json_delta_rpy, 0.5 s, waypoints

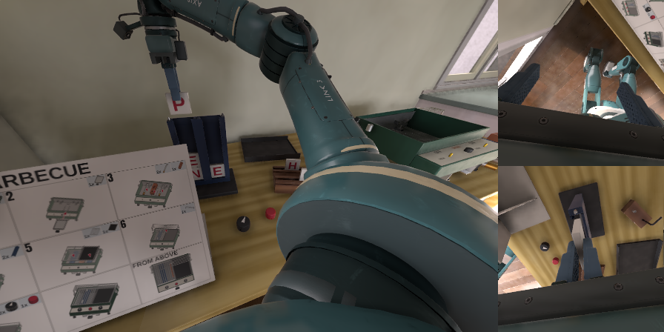R 530 -301 1087, -1 0 -100, 79 -62 -1, 9. L 309 288 1110, 0 1 -100, 0 -100 -1, 110. Base. Head -50 36. Camera 86 -67 1193, 52 -62 -59, -77 -64 0

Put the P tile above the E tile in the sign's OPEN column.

{"right": {"position": {"x": -0.1, "y": 2.1, "z": -31.0}, "grip": 0.00}, "left": {"position": {"x": -0.1, "y": -0.4, "z": -0.4}, "rotation": {"roll": -0.4, "pitch": 0.1, "yaw": 0.0}}, "base": {"forward": -0.1, "left": 0.1, "turn_left": 0.0}, "head": {"pan": 0.1, "tilt": -0.1}}
